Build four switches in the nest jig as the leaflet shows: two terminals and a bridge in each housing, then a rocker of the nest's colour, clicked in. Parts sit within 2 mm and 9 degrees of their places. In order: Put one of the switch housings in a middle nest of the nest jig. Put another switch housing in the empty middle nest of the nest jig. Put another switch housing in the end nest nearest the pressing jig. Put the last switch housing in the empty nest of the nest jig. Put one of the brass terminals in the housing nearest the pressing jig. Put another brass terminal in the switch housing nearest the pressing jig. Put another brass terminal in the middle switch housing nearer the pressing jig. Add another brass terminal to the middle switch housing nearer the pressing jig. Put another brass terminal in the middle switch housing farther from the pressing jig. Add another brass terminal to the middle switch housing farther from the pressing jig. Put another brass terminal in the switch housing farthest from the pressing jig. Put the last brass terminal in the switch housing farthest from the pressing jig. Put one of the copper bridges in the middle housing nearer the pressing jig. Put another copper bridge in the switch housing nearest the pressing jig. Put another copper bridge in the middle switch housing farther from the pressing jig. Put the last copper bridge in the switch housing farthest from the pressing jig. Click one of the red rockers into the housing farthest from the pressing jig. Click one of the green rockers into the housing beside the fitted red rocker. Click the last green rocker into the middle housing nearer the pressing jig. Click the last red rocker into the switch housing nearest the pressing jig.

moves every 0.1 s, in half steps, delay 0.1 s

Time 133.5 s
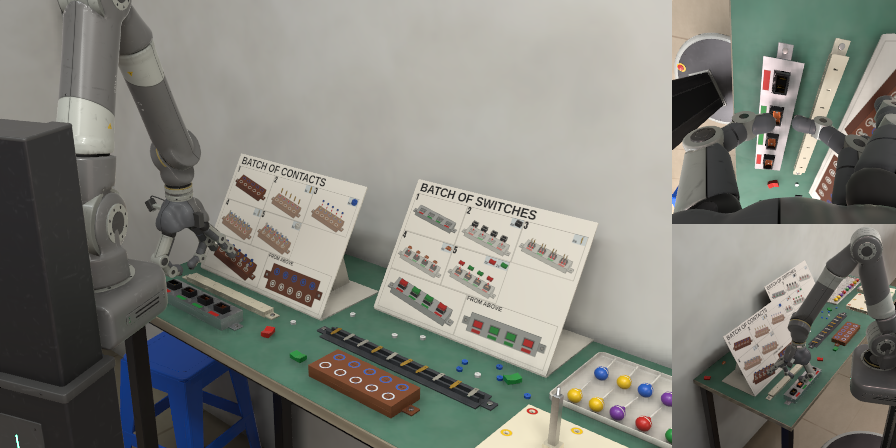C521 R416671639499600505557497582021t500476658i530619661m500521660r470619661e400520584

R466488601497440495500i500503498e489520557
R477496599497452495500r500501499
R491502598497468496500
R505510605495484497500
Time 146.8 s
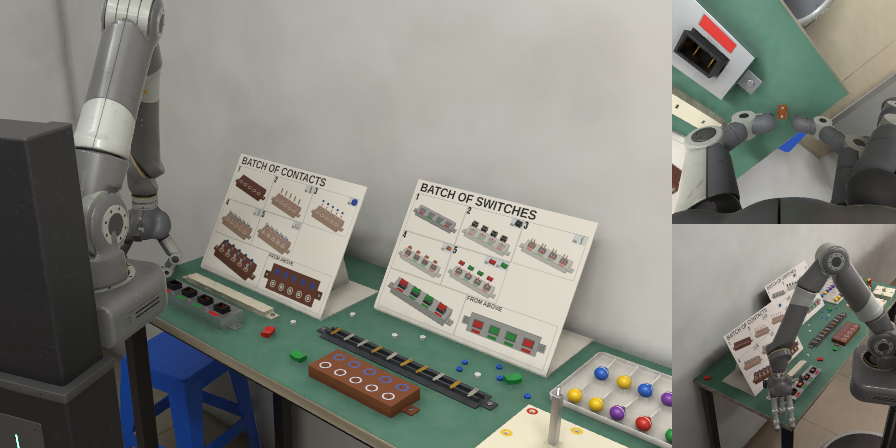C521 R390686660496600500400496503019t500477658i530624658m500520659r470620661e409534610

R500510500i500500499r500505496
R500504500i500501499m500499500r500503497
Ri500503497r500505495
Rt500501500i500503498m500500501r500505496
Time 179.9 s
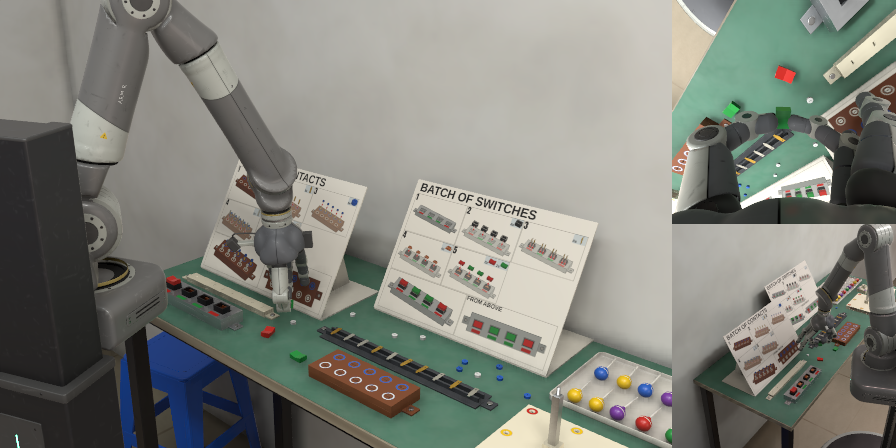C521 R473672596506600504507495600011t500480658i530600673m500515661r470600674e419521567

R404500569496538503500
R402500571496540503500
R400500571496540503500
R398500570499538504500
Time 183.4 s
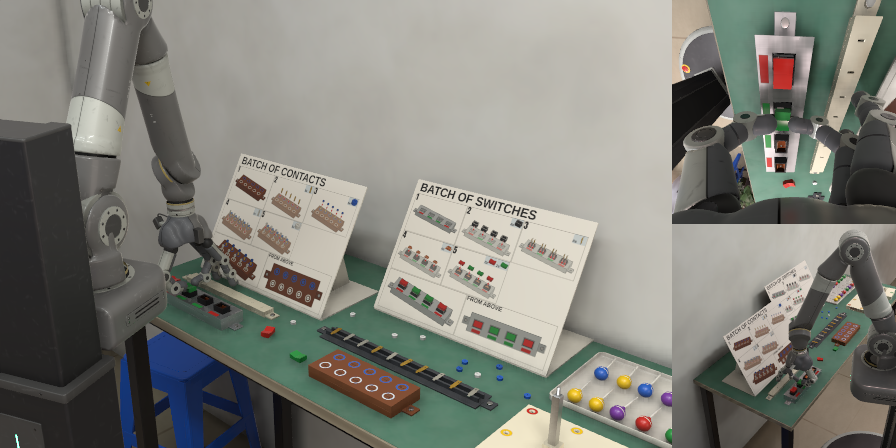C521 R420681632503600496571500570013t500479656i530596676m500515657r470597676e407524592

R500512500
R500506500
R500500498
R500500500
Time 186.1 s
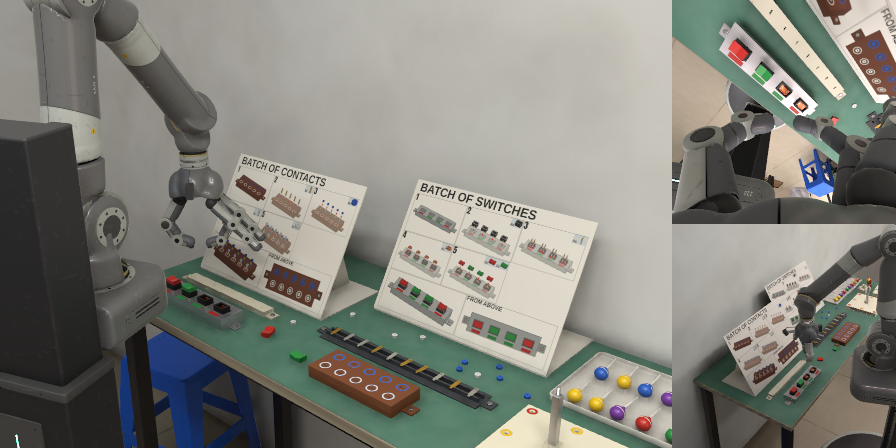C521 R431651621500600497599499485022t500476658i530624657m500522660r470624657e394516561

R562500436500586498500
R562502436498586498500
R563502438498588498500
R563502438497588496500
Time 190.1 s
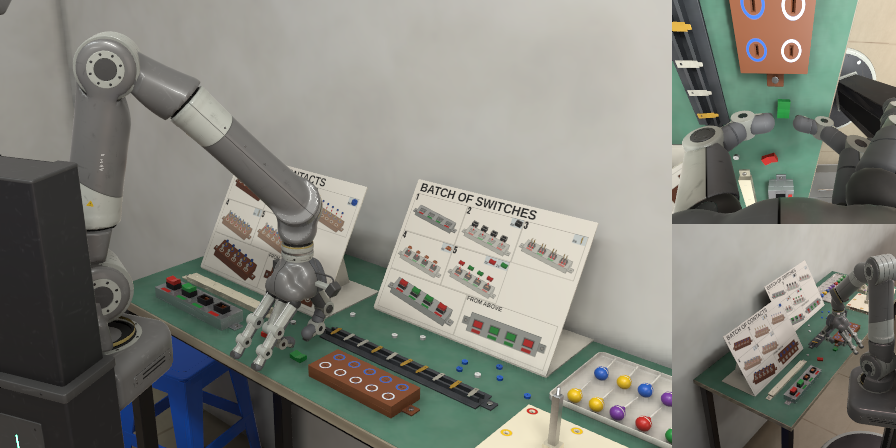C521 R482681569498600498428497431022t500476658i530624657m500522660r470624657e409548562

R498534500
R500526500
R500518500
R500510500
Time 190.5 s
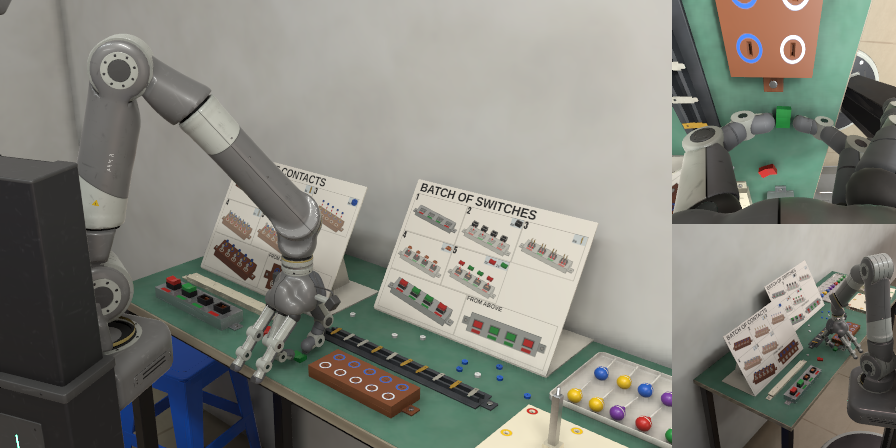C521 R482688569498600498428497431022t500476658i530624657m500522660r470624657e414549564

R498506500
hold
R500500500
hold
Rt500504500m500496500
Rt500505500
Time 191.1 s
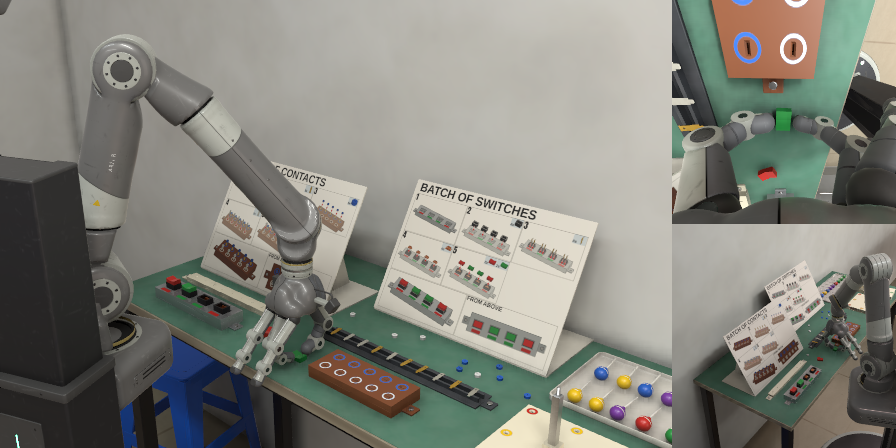C521 R482689569498600498428497431022t500476658i530624657m500522660r470624657e415549564

Rm500495500
Rt500504500m500495500
Rt500503500m500495500
Rt500499499i500499501m500498499
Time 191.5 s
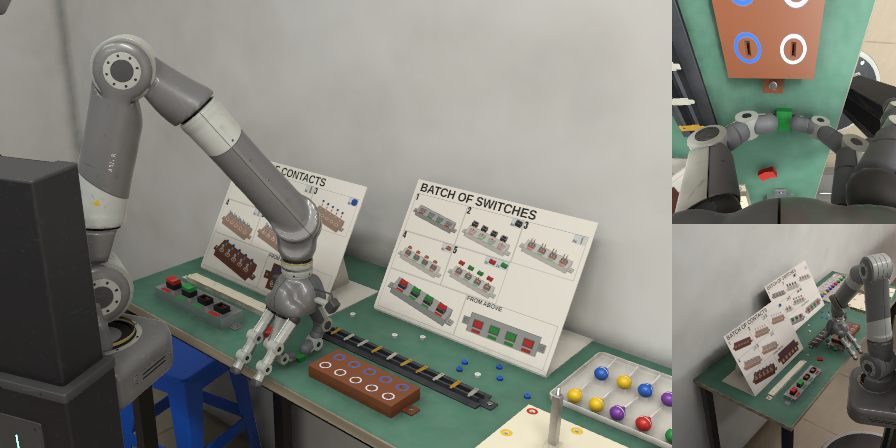C521 R482689569498600498428497431013t500481658i530624657m500517660r470624657e415549564

Rt500501498i500496504m500496497r500494505
Ri500493506r500493506
Rt500503499i500492506m500496499r500492506
Ri500492506r500492506
R500500500i500492506r500492506
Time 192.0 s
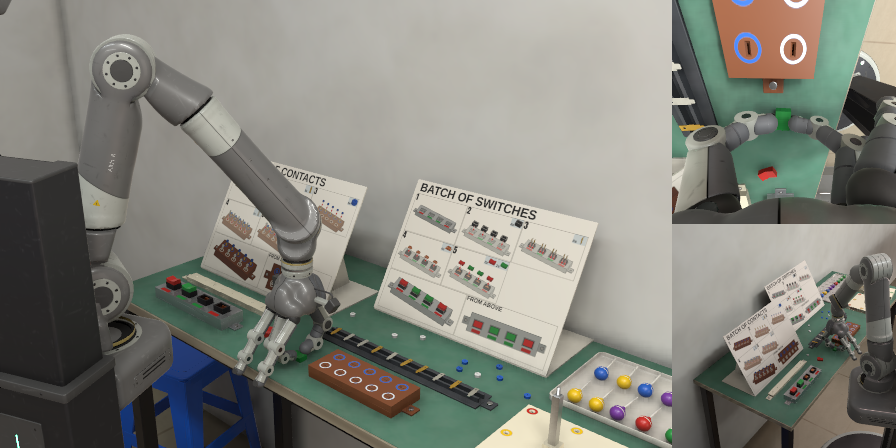C521 R482689569498600498428497431012t500480657i530618662m500516659r470618663e414549564

R500492500i500492505r500492505
R498482500500498500500i500492505r500492505
R495464503500482500500t500503499i500492505m500495498r500493504
R490450510502462500500i500493504r500493504
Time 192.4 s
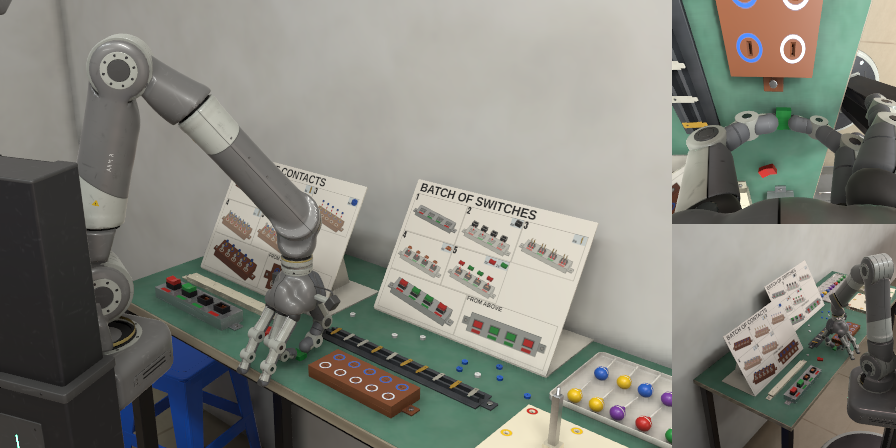C521 R482687569498600498428497430011t500481658i530608669m500516660r470608669e413549564

R477448525502440500500i500494504r500494503
R461454539500426500500
R452470547500420500500
R451484551500416500500
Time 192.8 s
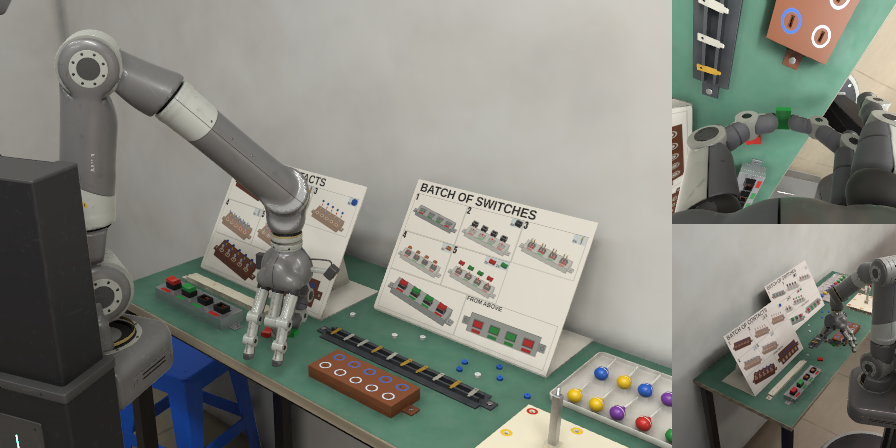C521 R478677573500600498457498410011t500480658i530602673m500515660r470601673e400546558

R451496551500416502500
R453500548500416502500
R454500544500416502500
R456500544502416502500
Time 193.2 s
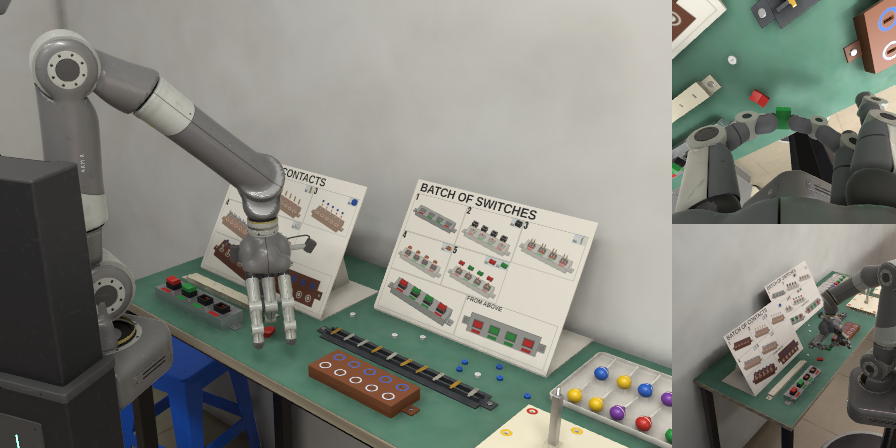C521 R467674584501600498520498402011t500480658i530601674m500515660r470600673e392546554

R456500546502416502500
R456500546500416502500
R454500544500416502500
R454500544500416502500
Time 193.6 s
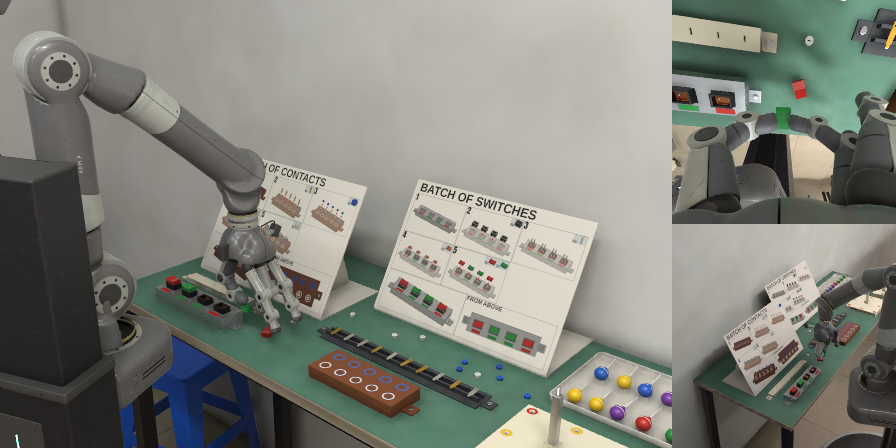C521 R455674596502600499581498442011t500480658i530600674m500515660r470600673e389546551

R454500546500416502500
R455500548501418504500
R454500546501422504500
R454500546502426502500
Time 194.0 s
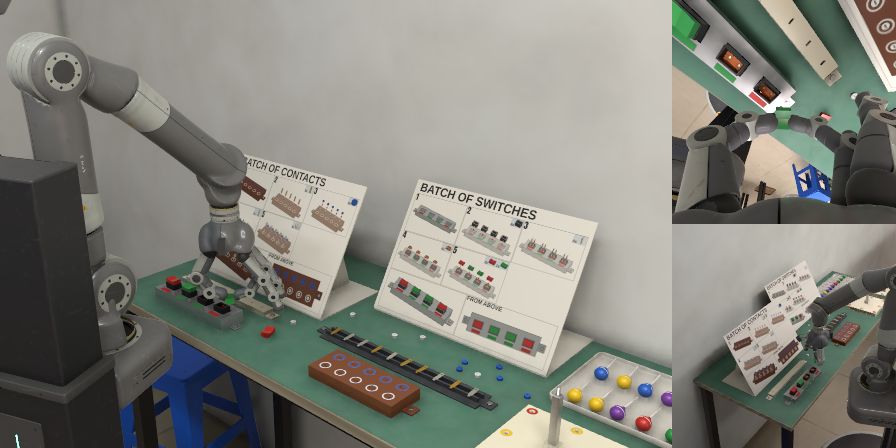C521 R446674605501600499600498496011t500480658i530600674m500515660r470600673e389546550

R458500543502434502500
R459502541500442502500
R463504538500452502500
R468506533500462502500
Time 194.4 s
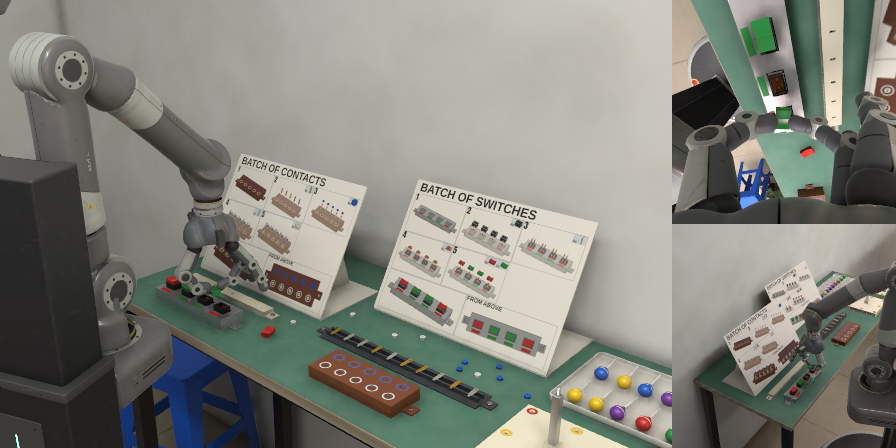C521 R435674616501600500584500554011t500480658i530600674m500515660r470600673e390546551

R478510523500474500500
R488514513500484500500
R495510505
hold
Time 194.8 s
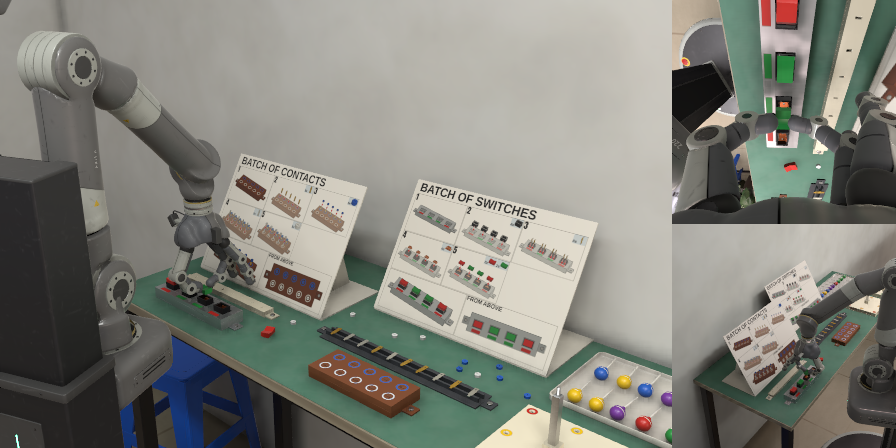C521 R430676621501600499571500570011t500480658i530600674m500515660r470600673e392546554

hold
R500504498502502502500
R502510498
R502512500
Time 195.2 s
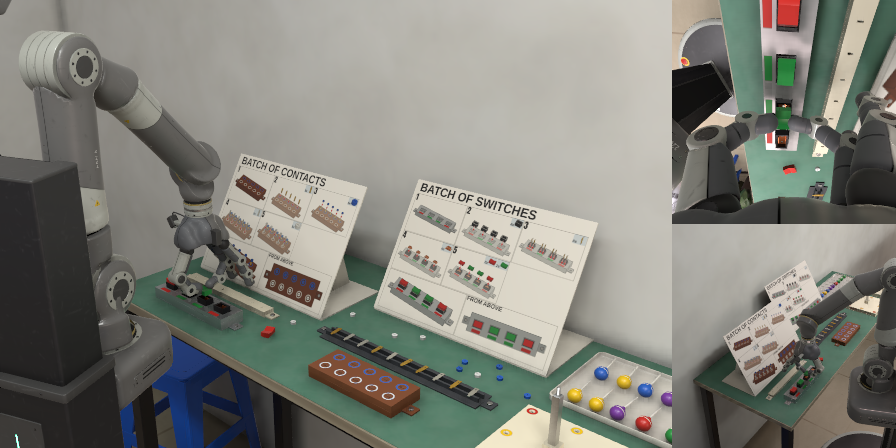C521 R430677622500600500570500571011t500480658i530600674m500515660r470600673e392546555

R500510502
R500508500
R500506498
hold
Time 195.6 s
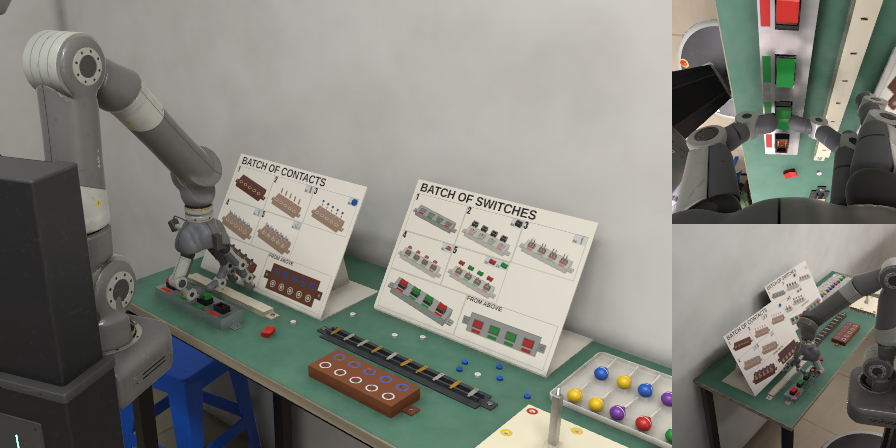C521 R430679622500600500571500571011t500480658i530600674m500515660r470600673e393546556

R500502500
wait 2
R500504500t500509496i500503498m500488494r500504498
R500506500t500515491i500504497m500478486
R500512500t500521487i500501499m500469478r500501500
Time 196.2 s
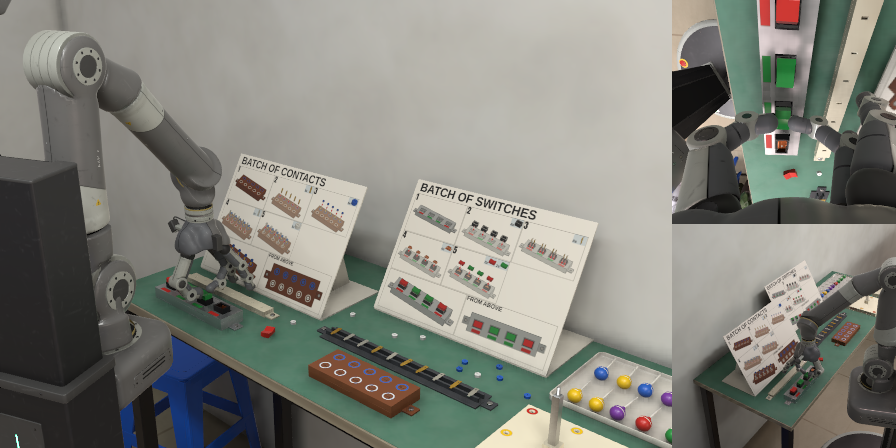C521 R430680622500600500571500571011t500480658i530602673m500515660r470602673e393546556

R500518500i500496502r500496502
R500524500i500494503r500494503
R500528500i500494503r500494503
R500530500i500496502r500496502
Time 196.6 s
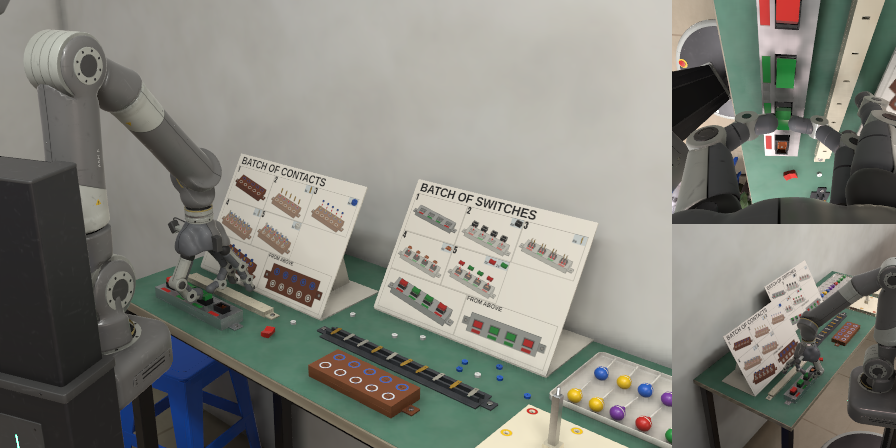C521 R430680622500600501571500571012t500480657i530599674m500516659r470599674e393546557

R500532500
hold
hold
R500516498
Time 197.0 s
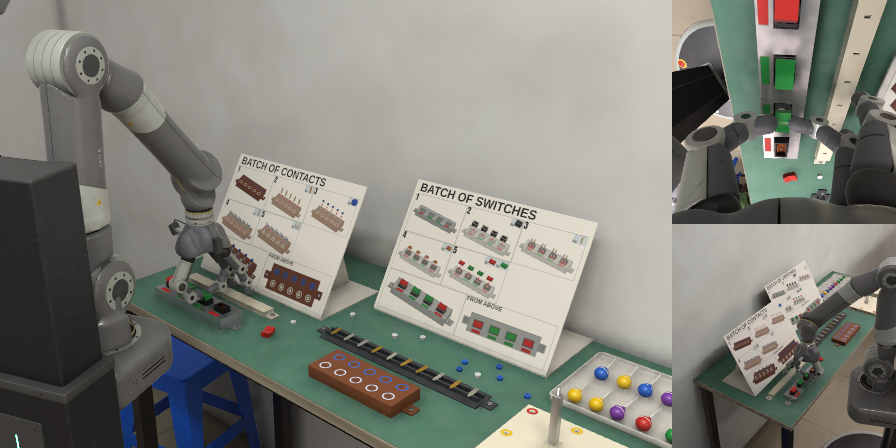C521 R430681622500600501571500571012t500480656i530596676m500516658r470596676e394546558

R500508498i500499501r500498501
R500500498
R500494498
hold
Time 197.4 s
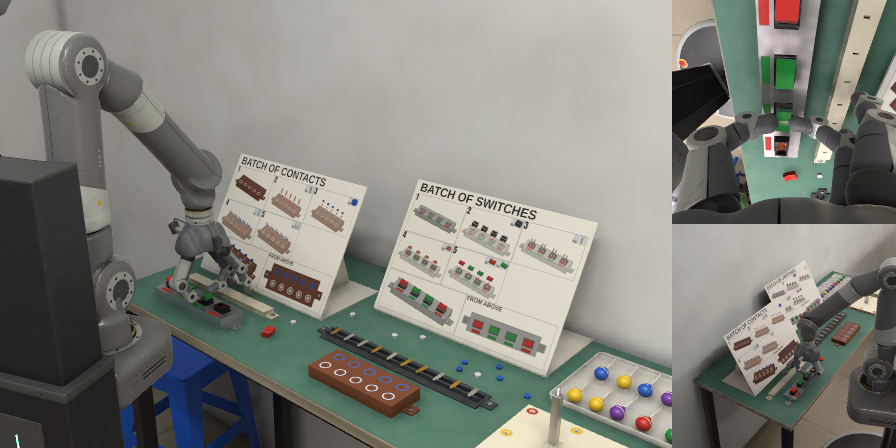C521 R430681622500600500570500571011t500481657i530595676m500516660r470595676e393546557

R500498500m500468476
hold
hold
Rt500511494m500482490
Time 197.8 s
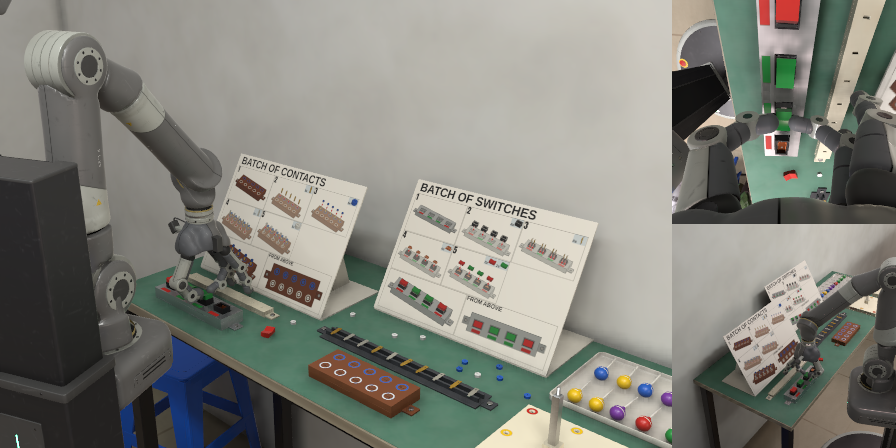C521 R430680622500600500571500571011t500481658i530595677m500516660r470595676e393546557

Rt500500499m500499500
Rt500498500m500501500
Rt500497500m500503500
Rt500496500m500505500
Rt500496500i500508496m500506500r500509496
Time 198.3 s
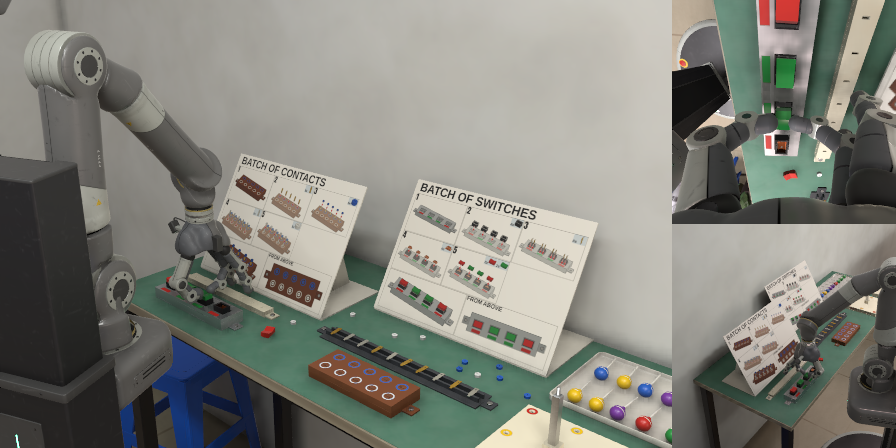C521 R430680622500600500571500571013t500480658i530595677m500516660r470595676e393546557

Ri500517491m500504500r500517491
Ri500517490r500519489
Ri500514491r500515490
Ri500507495r500512491
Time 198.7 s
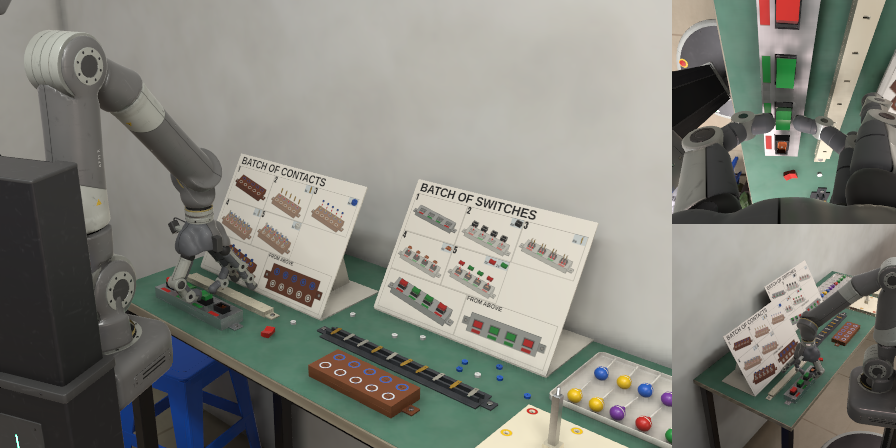C521 R430680622500600500571500571022t500476657i530610669m500522660r470609669e393546557

Ri500508494r500510492
Ri500505496r500507494
Ri500505496r500504496
Ri500505495r500502498
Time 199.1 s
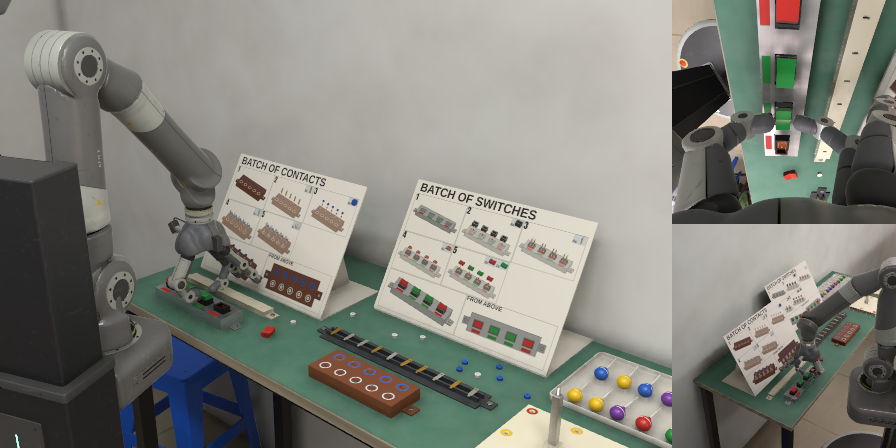C521 R430680622500600500571500571022t500476658i530617664m500522660r470621660e393546557

Ri500506494
R500494500r500501499
R500486500i500503497
R509482492500508500500
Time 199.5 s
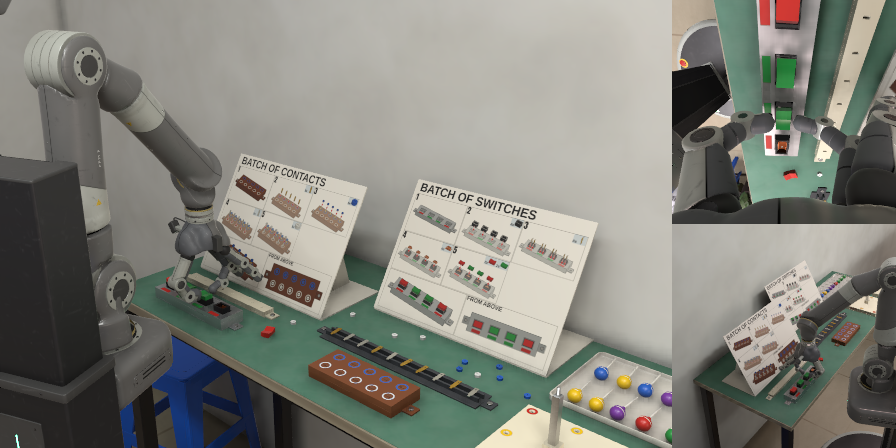C521 R430680622500600500571500571023t500476658i530619662m500522660r470624657e393546556

R527482480500524500500i500503497
R548486466500544500500i500507494
R562492455500562498500
R567498449500576498500
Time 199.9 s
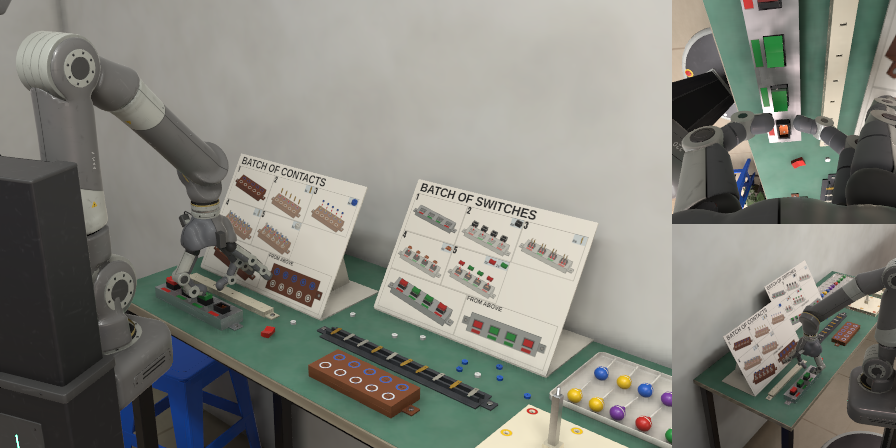C521 R436676617500600501583500556023t500476658i530618663m500522660r470624657e391546553

R567500449500582498500i500503497
R567502449500582498500
R567502449498582498500
R566506452498576498500i500503497
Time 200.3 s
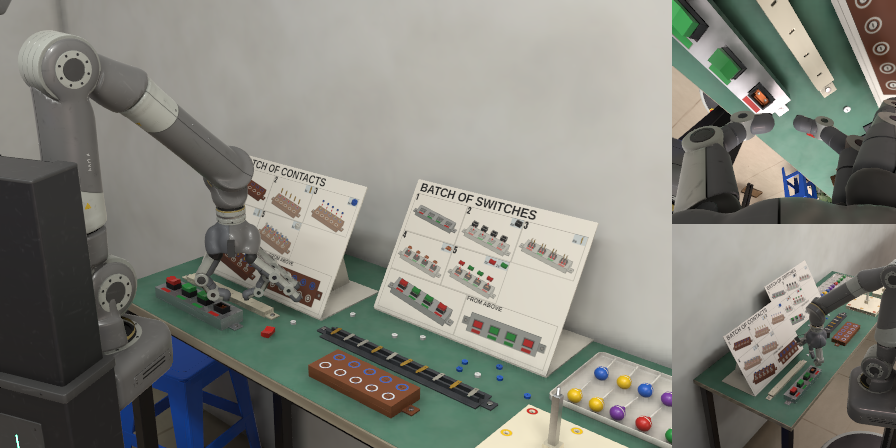C521 R449676607501600501600499507023t500476658i530624658m500522660r470624657e392546553

R562512455497568496500
R550518463497554496500
R532524477500534498500
R516520489500518498500
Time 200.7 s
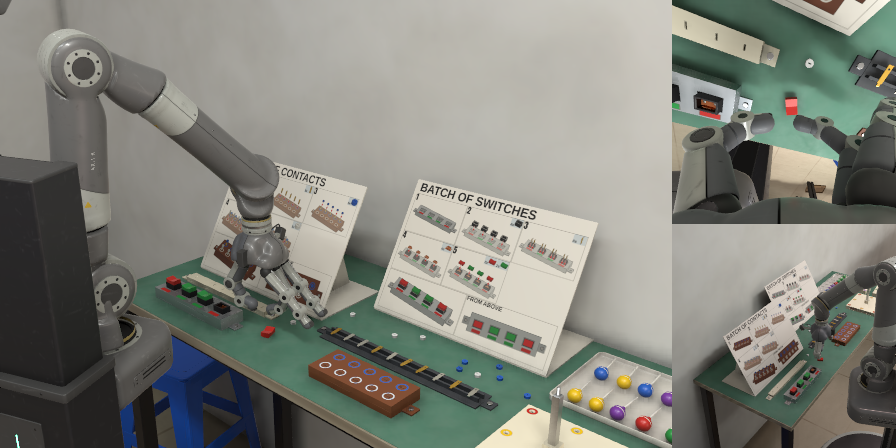C521 R463678597501600499588498453023t500476658i530622659m500522660r470624657e397546558

R505510495
hold
hold
hold
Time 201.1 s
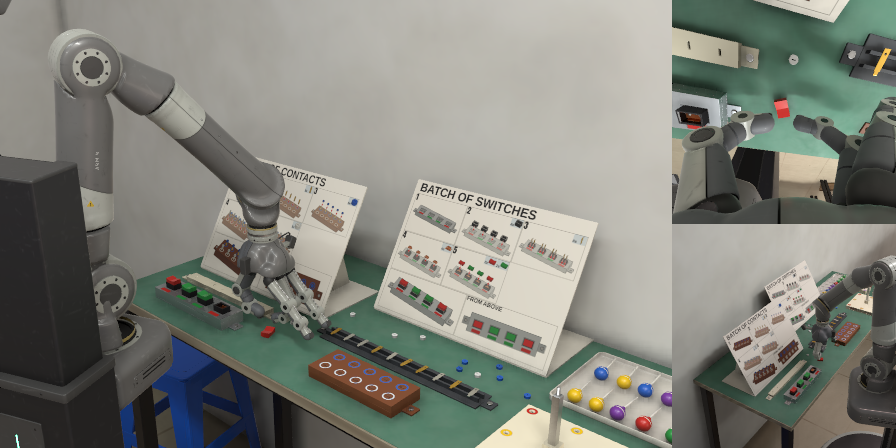C521 R466681595502600499581498442023t500476658i530622659m500522660r470624657e400546560

R498516500
R498532500
R498534500
R500526500
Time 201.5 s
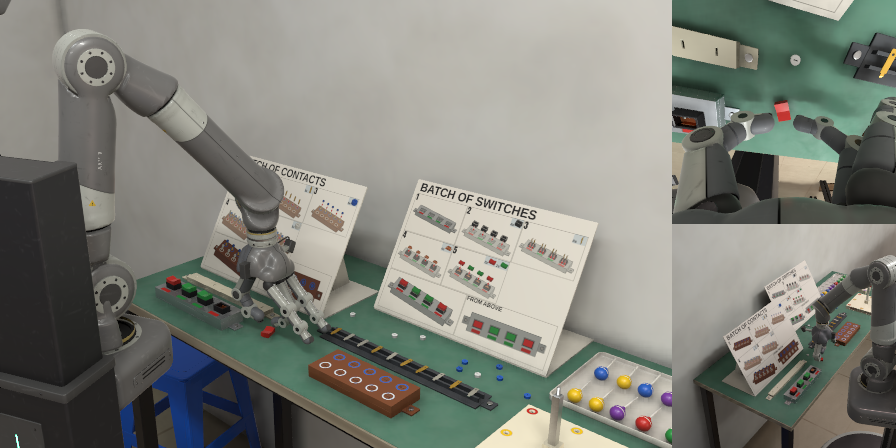C521 R466683595502600499582498442023t500476658i530622659m500522660r470624657e402547562

R500516500
R500510500
hold
hold
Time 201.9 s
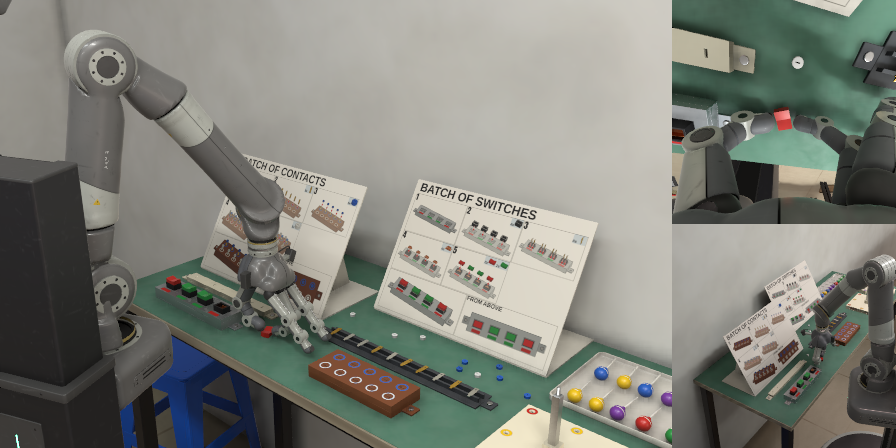C521 R466689595502600499582498442023t500476658i530622659m500522660r470624657e405547565

hold
Rt500505500i500503498m500495500
hold
Rm500495500
Rt500503500m500495500
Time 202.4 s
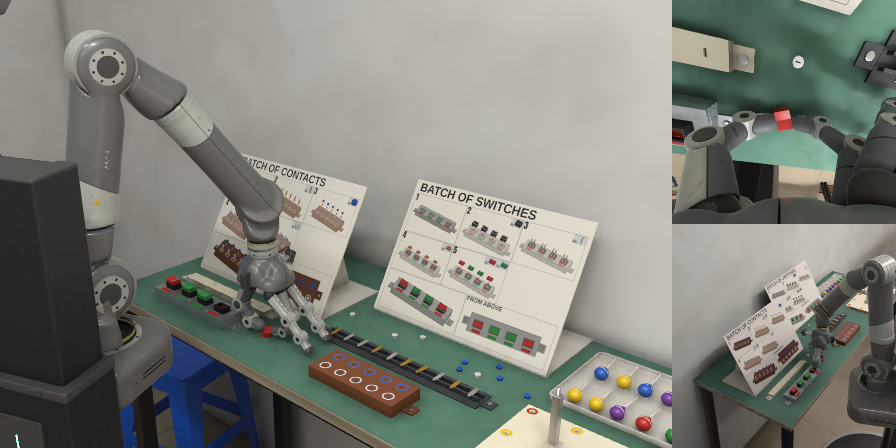C521 R466689595502600499582498442017t500479658i530623658m500519660r470624657e405547565

Rt500499500m500499499
Rt500500499i500497503m500496498r500497503
Rt500501498i500493506m500495497r500493506
Rt500503499i500493506r500493506
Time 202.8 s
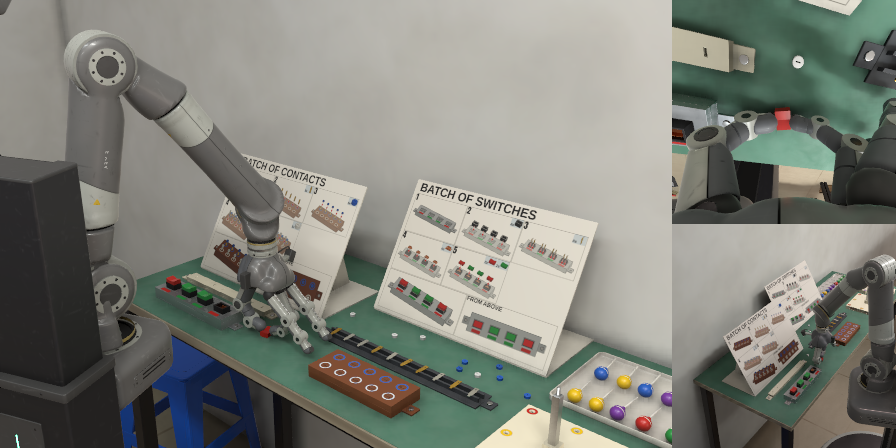C521 R466689595502600499582498442014t500479658i530624657m500517660r470624657e405547565

Rt500503499i500492506r500492506
Ri500492506m500497499r500492506
Ri500492506r500492506
Ri500492505r500492505
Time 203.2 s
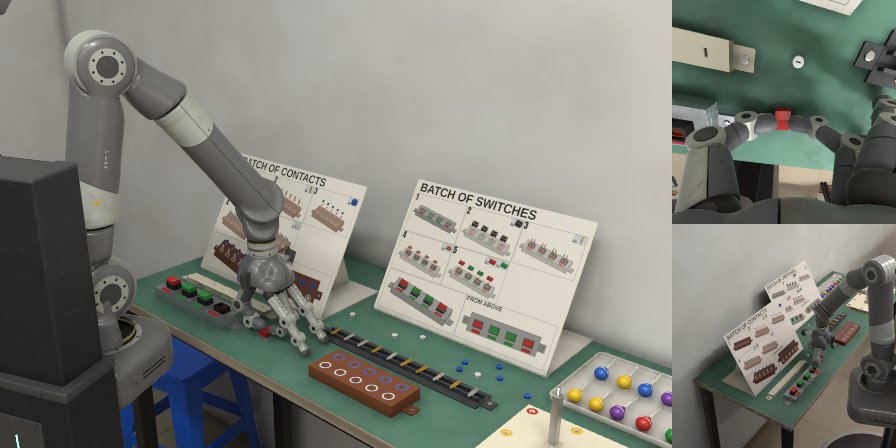C521 R466689595502600499582498442012t500480657i530615665m500515659r470615665e405547565

Ri500492505r500492505
Rr500493504
R500496500t500503499i500494504m500496499r500493504
R500488500
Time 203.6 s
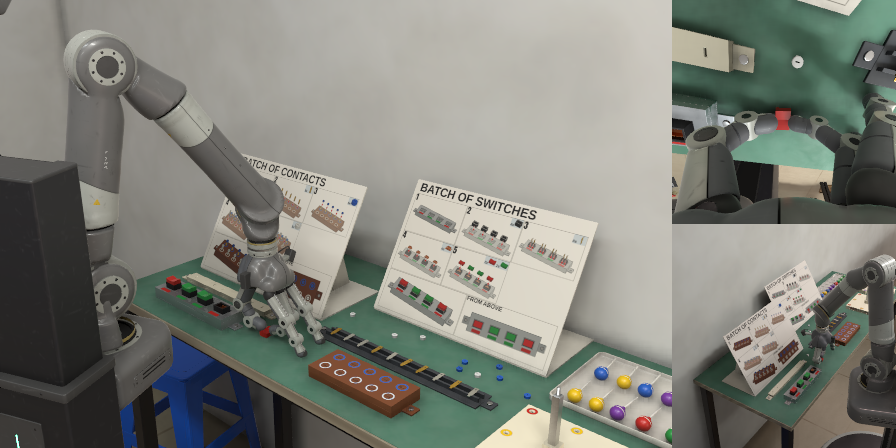C521 R466689595502600499582497442012t500480657i530607670m500515659r470607670e404547564

R498474502500490502500
R495460505500474502500
R486452509500454502500
R473450518500436502500t500504498i500501499m500495498r500499501
